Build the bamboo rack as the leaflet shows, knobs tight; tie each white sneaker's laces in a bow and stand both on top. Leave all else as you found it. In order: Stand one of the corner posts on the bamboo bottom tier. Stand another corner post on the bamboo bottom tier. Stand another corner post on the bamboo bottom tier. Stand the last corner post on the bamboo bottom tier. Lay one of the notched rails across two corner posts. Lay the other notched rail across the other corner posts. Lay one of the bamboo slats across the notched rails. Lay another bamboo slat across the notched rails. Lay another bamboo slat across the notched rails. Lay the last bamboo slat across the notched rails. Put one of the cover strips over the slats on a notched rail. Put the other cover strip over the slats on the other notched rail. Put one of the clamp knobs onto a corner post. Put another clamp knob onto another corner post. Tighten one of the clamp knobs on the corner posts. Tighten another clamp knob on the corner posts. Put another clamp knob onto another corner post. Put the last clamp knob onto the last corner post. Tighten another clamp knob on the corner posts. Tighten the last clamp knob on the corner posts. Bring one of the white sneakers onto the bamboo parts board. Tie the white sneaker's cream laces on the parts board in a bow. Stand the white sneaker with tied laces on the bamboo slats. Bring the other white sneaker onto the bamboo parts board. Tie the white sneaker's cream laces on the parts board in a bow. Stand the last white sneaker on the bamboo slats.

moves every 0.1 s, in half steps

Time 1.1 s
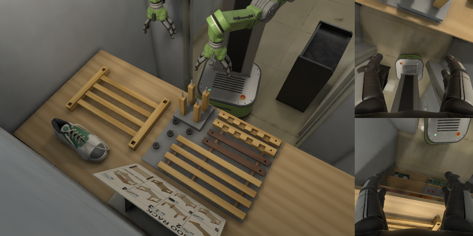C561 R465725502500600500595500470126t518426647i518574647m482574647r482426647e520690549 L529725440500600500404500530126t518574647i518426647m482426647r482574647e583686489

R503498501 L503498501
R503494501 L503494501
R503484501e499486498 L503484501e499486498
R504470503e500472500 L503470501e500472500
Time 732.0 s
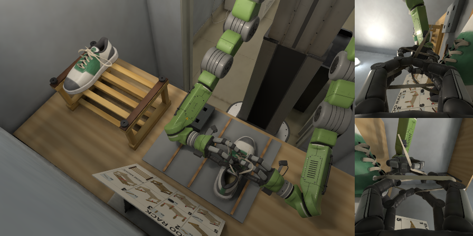C561 R539715328582484445490401513054t519467647i518537647m482506643r482495642e529689417 L547716326418484555490599513000t517503630i518493631m482464647r482532647e623697359

hold
hold
hold
hold
R510500497507500510500e504484500 L492498506493500490500e498488505
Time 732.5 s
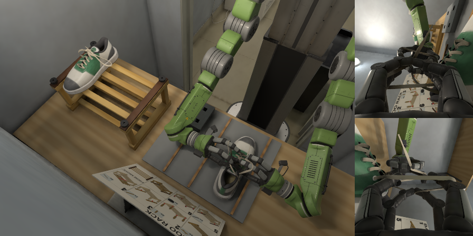C561 R539715328582484445490401513054t519467647i518537647m482506643r482495642e529689417 L547716326418484555490599513000t517503630i518493631m482464647r482532647e623697359

R520500490514500518500 L482498514486500482500e499492516
R523498488515500519500 L480496517485500483500e498496521
R523500488512500514500e508496503 L481500519487500489500e498502519
R514498493e511502503 L488498511492500493500e497500511
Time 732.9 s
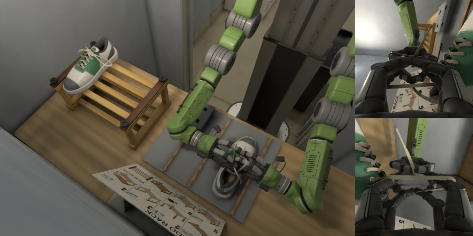C561 R542716326583498445500400505054t519467647i518538647m482506643r482495642e531686418 L543716329417497556500600505000t517503630i518493631m482463647r482532647e624696363

Re506502503 L494500505e497498504
hold
hold
R505498502
R505500502 L496500505500500500500
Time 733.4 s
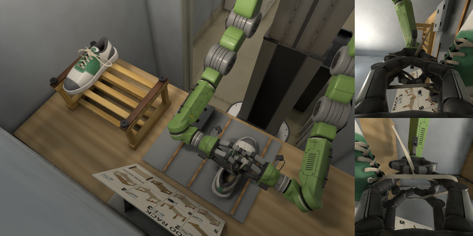C561 R543716325583500444502400503059t519467647i518542647m482506642r482495642e532686418 L543716329417500555502600502000t517503630i518493631m482463646r482531647e624696364

R508502498501500502500 L491504509498500501500
R510504497502500499500 L489506513496502502500
R510504497504500498500 L492506511r500503500
R508506498 Lr500506500
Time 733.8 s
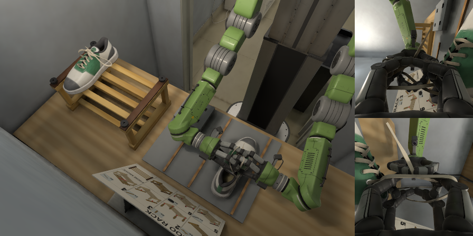C561 R544717324583500445501400502059t519467646i518542647m482506642r482495642e532686418 L542717330417501555501600500000t517503630i518493631m482463646r482529647e623697364

Lr500510500
Lr500513499
Lr500514499
Rt499498501 Lr500516500
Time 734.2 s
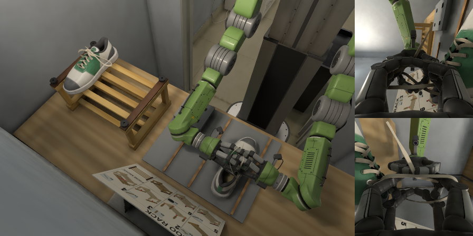C561 R544717324583501445502400501059t519468646i518543647m482506642r482495642e532686417 L541716330417501555501600500000t517503630i518493631m482463646r482530646e623697364

R503502501 L499504503r500518501
R498498505t499497501 L504502500504500500500r500517501
R494496510496500497500t500499500 L509500495507500501500r500517500
R489496513493500499500 L513500491508502503500r500516500
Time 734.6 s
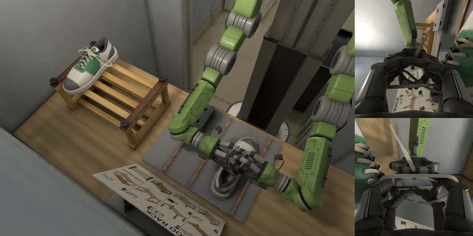C561 R543716325583500444501400501061t518466647i518543647m482506642r482495642e532686418 L542716330416501555502600501000t517504630i518494631m482463647r482534647e624696364

R489496513493500499500t501501499 L515500490r500514500
L511502494504500500500r500511500
R500498504 Lr500506500
Lr500503500
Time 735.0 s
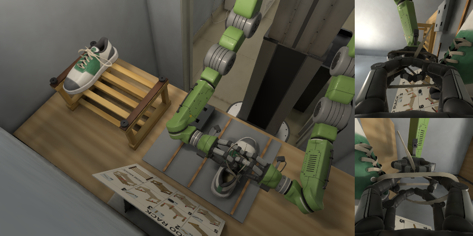C561 R542716326583498444501400504060t519467646i518543647m482506642r482495642e531687419 L544716328417499555501600504000t517503629i518493631m482463647r482536647e624696363

Lr500499499
Ri500505500m500499502 Lr500497498
Ri500508500m500512504 Lr500495498
Rm500515505 L501498502
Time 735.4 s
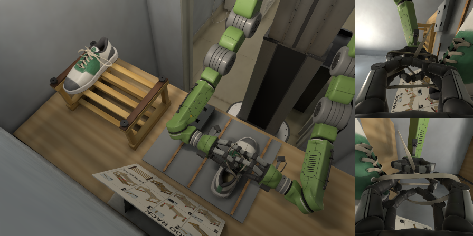C561 R542716326583498445501400504065t519467646i518548647m482511646r482499640e531687419 L544716328417498555501600504000t517503629i518493631m482461647r482531645e624696363

Rm500516504 Lr500500501
Rm500516504 Lr500502501
Rm500516503
Rm500516503
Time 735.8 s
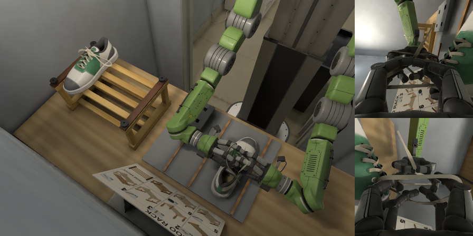C561 R542717326583498445501400504067t519467646i518551647m482520649r482504638e531687419 L544716328417498555500600504000t517503630i518493631m482458647r482530646e624696363

Rm500516502
Rm500516502 L501502502
Rm500516502
Rm500517502
hold
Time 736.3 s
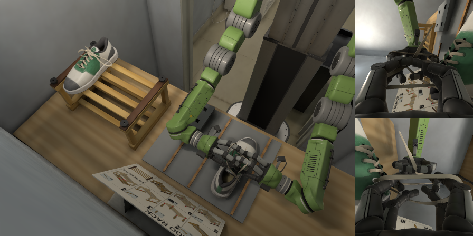C561 R542717326583498445500400504067t519467646i518551647m482526651r482504638e531687418 L544716328417498555500600504000t517502629i518493631m482456647r482530646e624696363

R501494502m500517501
Rm500517501
hold
Ri500490500m500485496r500493505
hold
Ri500492500m500485496r500494505
Rm500491497r500495504
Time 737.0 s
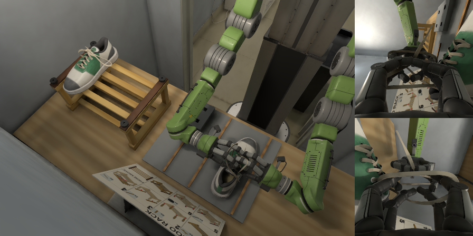C561 R542716326583498445501400504058t519467646i518542647m482512647r482498642e531687419 L544716328417498555501600504000t517503630i518493631m482459647r482530646e624696363

hold
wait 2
Rm500498500
hold
hold
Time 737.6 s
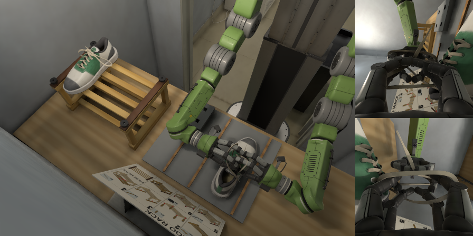C561 R542716326583498445501400504058t519467646i518541647m482508646r482494645e531687419 L544716328417498555501600504000t517503630i518493632m482460647r482531646e624696363

R491498509493500490500 L511498494506500511500
R481496515488500481500 L521496489513500520500
R473496509488500477500e477514482 L526496493512500523500e500496482
R474496502492500480500 L525496501508500520500
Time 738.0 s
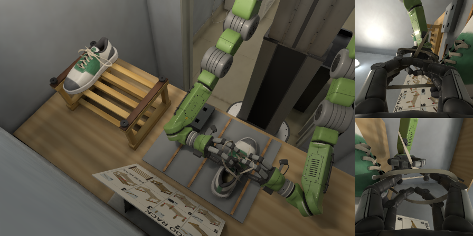C561 R537715328582484445488401512058t519467646i518541647m482508646r482493645e528688417 L548715327418484555488599511000t517503630i518493632m482460647r482531646e624696360

R478496493497498486500 L524496512503500514500
R482494487500498491500e479498473 L521494519497500508500e505502504
R490496489 L514498518e506504512
R498498496502500499500 L506498508499500503500e502504504
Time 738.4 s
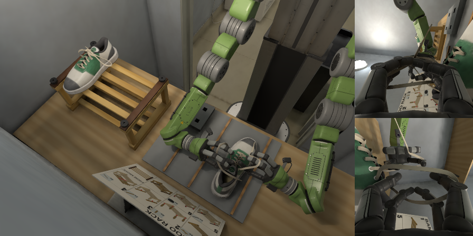C561 R534715326582479446483402512058t519467646i518541647m482508646r482493645e524689412 L551715329418480554483598511000t517503630i518493632m482460647r482532646e626697362

Le499502498
hold
hold
Ri500497500m500497498r500502499
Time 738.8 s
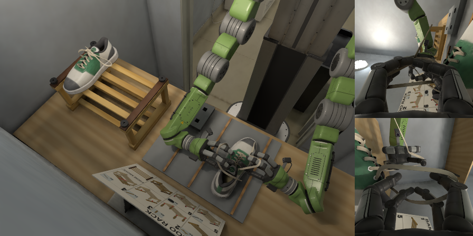C561 R534715325581479446483402511058t519467646i518541647m482508646r482493645e524689412 L551715329419479554482598511000t517503630i518493632m482460647r482532646e626697362

Ri500490500
hold
Rm500497499
hold
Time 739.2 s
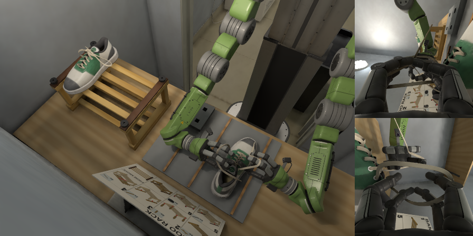C561 R534715325581479446483402512048t519467646i518532647m482507645r482494645e524689412 L551715329419479554482598511000t517503630i518493632m482460647r482532646e626697362

hold
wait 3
R494484505512500510500
R486468507524500519500
R482458509528502524500
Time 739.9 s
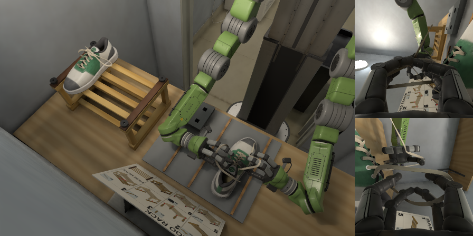C561 R533713326582486445487401506048t519467646i518531647m482507645r482494645e526688416 L551715329419479554482598511000t517503630i518493632m482460647r482532646e626697362

R482458509528502524500
R483458506528500524500
R482458505528500524500
R482460505528500524500
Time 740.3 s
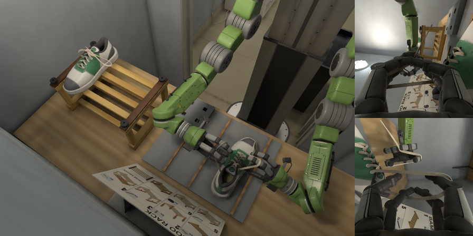C561 R529704327581515444506402482048t519467646i518531647m482507645r482493645e528684420 L551715329419479554482598511000t517503630i518493632m482460647r482532646e626697362

R484462508529500521500
R483462511531502520500
R482466514532504517500 L502498504
R482468514533506517500
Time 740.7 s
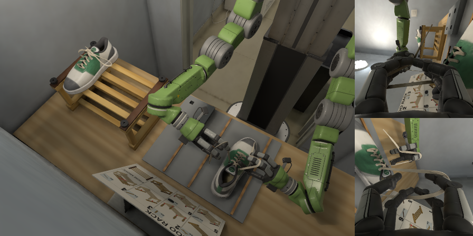C561 R524698329577539449519410460048t519467646i518531647m482507645r482493645e527677420 L551715329419479554482598511000t517503630i518493632m482460647r482532646e626697362

R484472513532508515500
R485472515532508515500
R483472515532510515500
R483470515532512515500
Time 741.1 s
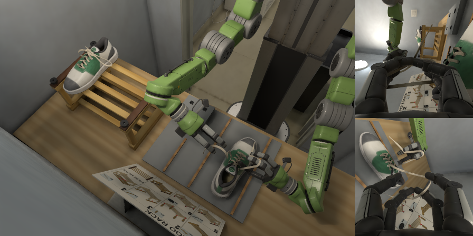C561 R521693332570556455524423441048t519467646i518531647m482507645r482493645e527669418 L551715329419479554482598511000t517503630i518493632m482460647r482532646e626697362

R484472517531514516500
R484476517529516517500
R482480518528520515500
R481486521527522513500
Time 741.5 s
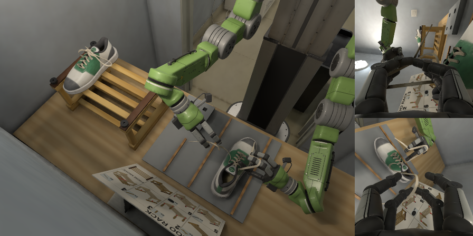C561 R516688335556574462522443421048t519467646i518531647m482507645r482493645e528662418 L551715329419479554482598511000t517503630i518493632m482460647r482532646e626697362

R481496524525522510500e502490499 Le498498496
R477506525526524507500e500504500 Le498496496
R475516526525528505500e500506504
R474520529524530503500e502504508
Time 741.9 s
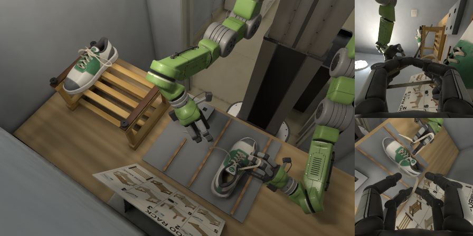C561 R511689340546583468509460409048t519467646i518531647m482507645r482493645e528661418 L551715329419479554482598511000t517503630i518493632m482460647r482532646e626697362

R474522529521528502500e499508507 Le498498496
R474522529521528502500e498512505 Le498496496
R474524529521530502500e498508505
R473530530521530502500e498506505
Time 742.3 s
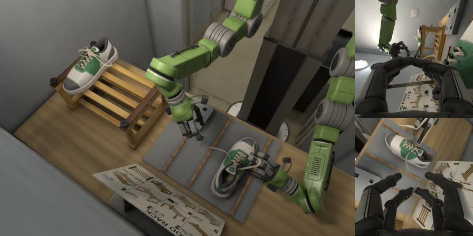C561 R505694346538588472489475404048t519467646i518531647m482507645r482493645e529663420 L551715329419479554482598511000t517503630i518493632m482460647r482532646e625696362

R474538532521530502500e499510507
R472546533521528502500
R471554531517526502500
R473562530515524503500
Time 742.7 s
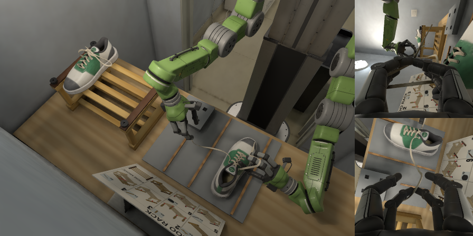C561 R500703352533592478471487405048t519467646i518531647m482507645r482493645e529666423 L551715329419479554482598511000t517503630i518493632m482460647r482532646e625696362

R476564528513522503500
R478566527511520503500
R479568524509518504500
R482570523509516504500
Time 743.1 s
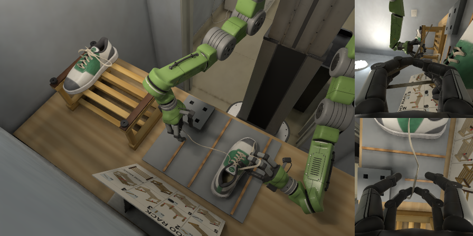C561 R494719358528594482455496411048t519467646i518531647m482507645r482493645e529673425 L551715329419479554482598511000t517503630i518493632m482460647r482532646e625696362

R488570520506514503500
R490572516505510504500
R493572513503506505500
R496566509502504504500
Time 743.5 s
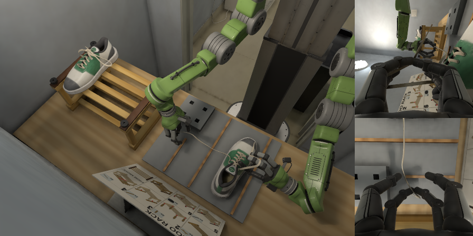C561 R491734362524596484449499414048t519467646i518531647m482507645r482493645e530680427 L551715329419479554482598511000t517503630i518493632m482460647r482532646e625696362

R497554506502504504500
R498532505
hold
hold
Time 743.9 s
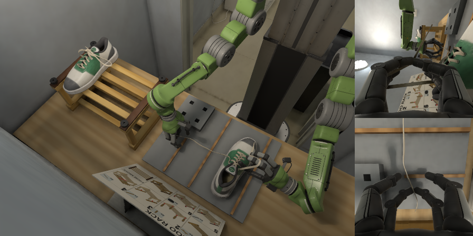C561 R490742363523596485447499415048t519467646i518531647m482507645r482493645e531684427 L551715329419479554482598511000t517503630i518493632m482460647r482532646e625696362

hold
hold
hold
R509506513505500504500
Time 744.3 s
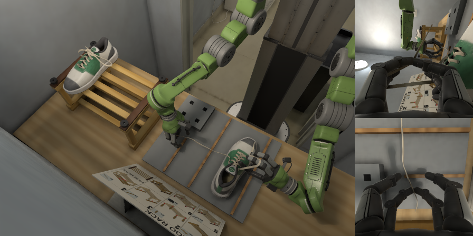C561 R491742363523596484447499415048t519467646i518531647m482507645r482493645e531684427 L551715329419479554482598511000t517503630i518493632m482460647r482532646e625696362

R518512527507502510500
R524516533509504513500
R524516533509504513500
R524518533509502513500
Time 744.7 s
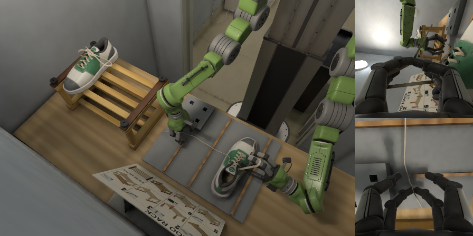C561 R494746369514598490445500416048t519467646i518531647m482507645r482493645e537686432 L551715329419479554482598511000t517503630i518493632m482460647r482532646e625696362

R520516530508502512500
R512510519506502508500
hold
hold
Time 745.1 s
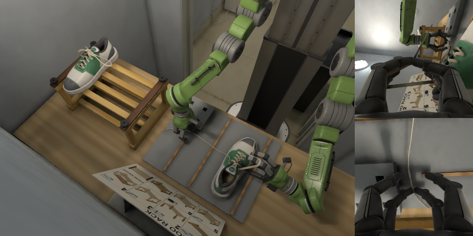C561 R497748372508599494444500417048t519468646i518531647m482507645r482493645e541688435 L551715329419479554482598511000t517503630i518493632m482460647r482532646e625696362

Rt500499501
Rt500494493i500507492m500527497r500472497
Rt500498488i500502485m500526486r500474486
Rt500502486i500499486m500522486r500479486
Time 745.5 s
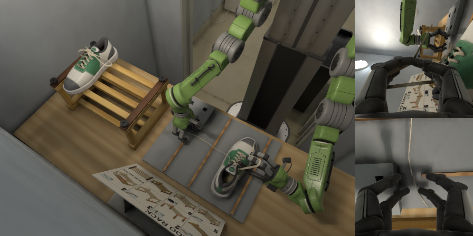C561 R497748372509599494444500417052t519465640i518533640m482523641r482477641e541688435 L551715329419479554482598511000t517503630i518493632m482460647r482532646e625696362

Rt500507490i500494491m500506489r500494489
Rt500506495i500491496m500495496r500505496
Ri500491499m500494499r500506499
Rt500501499i500495500m500495500r500505500
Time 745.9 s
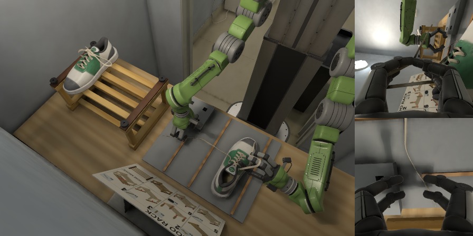C561 R497748372509599494444500417036t519472631i518525631m482525631r482475631e541688435 L551715329419479554482598511000t517503630i518493632m482460647r482532646e625696362

Rt500505500i500495500m500495500r500505500
Rt500503500i500499500m500499500r500501500
Rt500506498i500493497m500494497r500506497
Rt500501500i500499500m500498500r500502500
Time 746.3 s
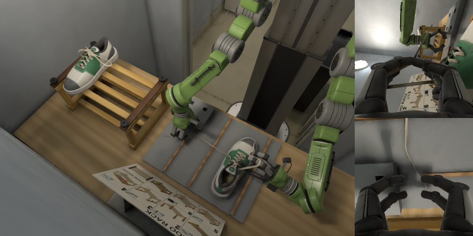C561 R497748372509599494444500417029t519476631i518521631m482522631r482478631e541688435 L551715329419479554482598511000t517503630i518493632m482460647r482532646e625696362

Ri500499500m500498500r500501500
Rt500506498i500491496m500491496r500509496
Rt500502501i500501501m500500501r500500501
Rt500503499i500498499m500497499r500503499
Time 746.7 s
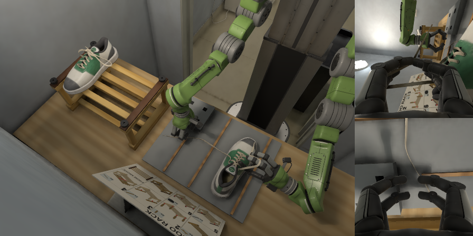C561 R497748372509599494444500417017t519481629i518514628m482515628r482485628e541688435 L551715329419479554482598511000t517503630i518493632m482460647r482532646e625696362

Rt500499501i500506502m500505502r500495502
Rm500503501r500497501
Rt500499501
Ri500501501
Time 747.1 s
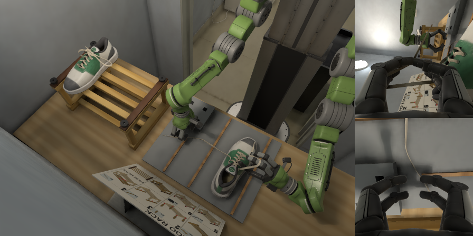C561 R497748372509599494444500417024t519480631i518520630m482519630r482480630e541688435 L551715329419479554482598511000t517503630i518493632m482460647r482532646e625696362

hold
hold
R508484498501500502500
R516472492503500505500
R526474484504500507500
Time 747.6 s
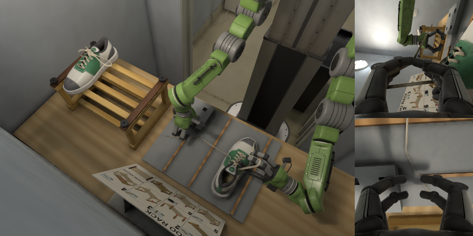C561 R499744371506600496444500417024t519480631i518520631m482520630r482480630e542687435 L551715329419479554482598511000t517503630i518493632m482460647r482532646e625696362

R535486480503500505500
R537494476503500505500
R536500474505500504500
R535500475
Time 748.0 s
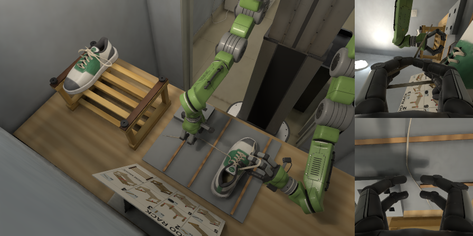C561 R506744366502600499444500417024t519480631i518520631m482520630r482480630e544686433 L551715329419479554482598511000t517503630i518493632m482460647r482532646e625696362

R529500478502500504500
R519500488
R510500497
hold
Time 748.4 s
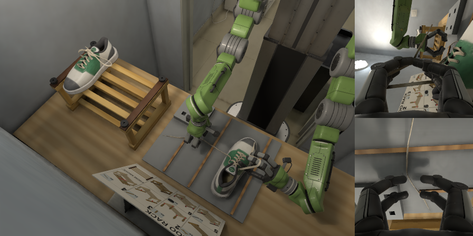C561 R509744363501600499444500417024t519480631i518520631m482520630r482480630e545686432 L551715329419479554482598511000t517503630i518493632m482460647r482532646e625696362

hold
R503506505500488500500t500503500i500497500m500498500r500502500
R505514509500476500500t500503499i500497499m500497499r500502499
R507516510500470500500t500506497i500492496m500492496r500508496
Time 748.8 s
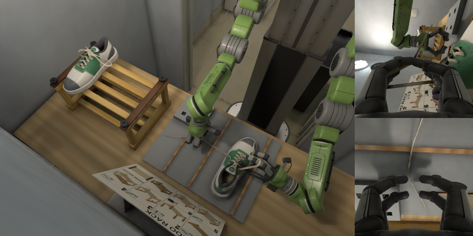C561 R510746364501600500454500411019t519482630i518517630m482518630r482482630e545687432 L551715329419479554482598511000t517503630i518493632m482460647r482532646e625696362

R507516510501470502500t500501500i500498500m500499500r500501500
R508516512501470502500t500503499i500494498m500495498r500505498
R508516512500470500500t500498502i500503503m500503503r500498503
R506514511498470501500i500503502m500502502r500498502
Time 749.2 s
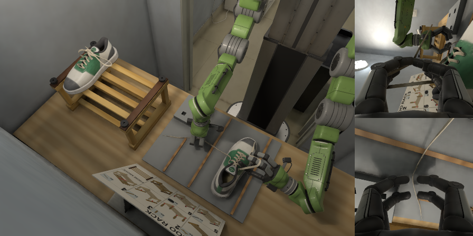C561 R512749366501600500475500403014t519484630i518514630m482515629r482485629e546689434 L551715329419479554482598511000t517503630i518493632m482460647r482532646e625696362

R506516511499472503500t500498501
R504508507501482502500
hold
R501500502
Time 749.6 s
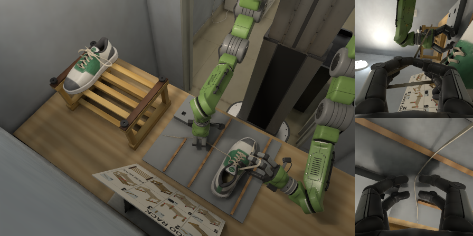C561 R512751367500600500485500401018t519483630i518517631m482517631r482483630e547690436 L551715329419479554482598511000t517503630i518493632m482460647r482532646e625696362

hold
R501502502
R500512500
R502522499
R501528502
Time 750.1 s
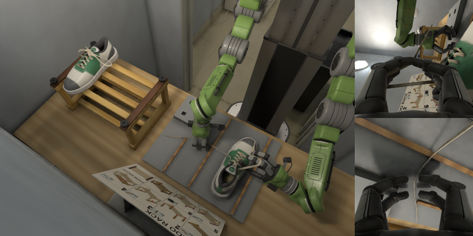C561 R512752366499600501485501401018t519483630i518517631m482517631r482481629e547690435 L552715329419479554482598511000t517503630i518493632m482460647r482532646e625696362

R502532504r500502501
R502532504r500503502
R502530504495500496500r500504503
hold
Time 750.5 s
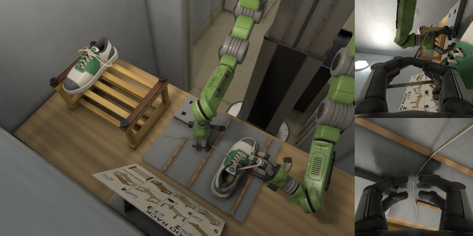C561 R512752366498600502485502401018t519483630i518517631m482517631r482480629e546690433 L552715329419479554482598511000t517503630i518493632m482460647r482532646e625696361

Rr500506503e505520513 Le501498502
Rr500507503
Rr500507503
R503530505t500503500i500497500m500497500r500503502
Rt500505500i500495500m500495500r500505501
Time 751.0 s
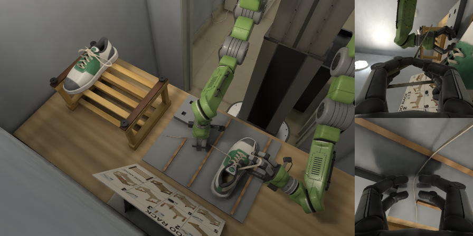C561 R512752366498600503485502401017t519483630i518517631m482516631r482480630e546691433 L552715329419479554482598511000t517503630i518493632m482460647r482532646e625696361

Ri500495500m500495500r500504500
Rt500503500i500495500m500495500
Rt500503500i500495500m500495500r500503501
Rt500503500i500495500m500495500
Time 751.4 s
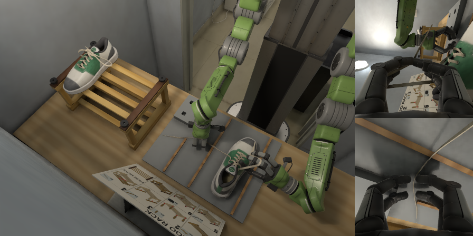C561 R512752366498600503485502401006t519488631i518510631m482510631r482480629e546691433 L552715329419479554482598511000t517503630i518493632m482460647r482532646e625696361

Rt500503500i500494500m500495500r500502502
Rt500503500m500496500r500498502
Rt500503500m500497500r500498502
Rt500504500r500497502
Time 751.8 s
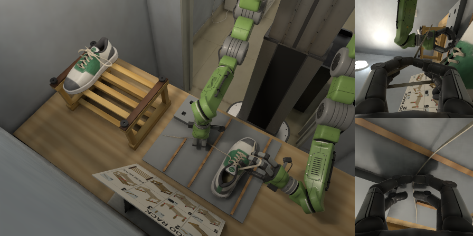C561 R512752366498600503485502401000t519491631i518506631m482505631r482479628e546691433 L552715329419479554482598511000t517503630i518493632m482460647r482532646e625696361

Rt500504500r500497502
Rt500501498i500495497m500497498r500500501
Rt500501498m500496498r500502502
hold
